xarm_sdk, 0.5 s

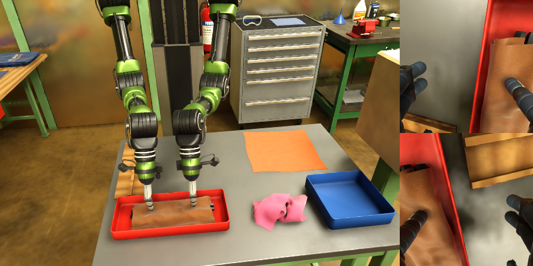R 659 -33 898, -23 -1 -97, -97 -3 23, 100, tips 0 -59 146, 12 58 147, -12 57 147. L 644 94 897, -23 -2 -97, 97 9 -23, 99, tips 0 58 145, 12 -58 147, -12 -58 147. Base. Camera 1353 162 1560, -84 -4 -54, -3 100 -4
right.set_servo_cartesian([658.5, -33.0, 898.1, 166.9, 0.0, -88.3])
right.set_gripper_position(672)
right.move_thumb(0.0, -59.2, 145.6)
right.move_index(11.5, 58.0, 146.9)
right.move_middle(-11.5, 57.2, 146.9)
left.set_servo_cartesian([644.1, 93.7, 897.2, -166.6, 0.1, 95.6])
left.set_gripper_position(666)
left.move_thumb(0.0, 58.1, 144.8)
left.move_index(11.5, -57.7, 146.5)
left.move_middle(-11.5, -57.8, 146.7)
base.move(0.0, 0.0, 0.0)

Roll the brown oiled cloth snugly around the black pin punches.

right.set_servo_cartesian([668.4, -31.6, 897.9, 166.7, 0.0, -88.3])
right.set_gripper_position(677)
right.move_thumb(0.0, -59.3, 145.6)
right.move_index(11.5, 57.6, 146.8)
right.move_middle(-11.5, 57.6, 146.9)
left.set_servo_cartesian([656.5, 96.1, 897.5, -166.7, 0.1, 95.6])
left.set_gripper_position(676)
left.move_thumb(0.0, 59.2, 144.9)
left.move_index(11.5, -57.4, 146.5)
left.move_middle(-11.5, -57.5, 146.6)
base.move(0.1, -0.2, 0.0)
